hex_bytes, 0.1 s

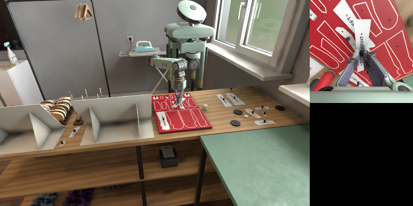R 147 584 1077, 1 100 -1, 85 -1 -52, 9. Base. Camera 666, -2 49 87, 100 4 0

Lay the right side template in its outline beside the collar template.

83973D80C7F3801628FFF800800800
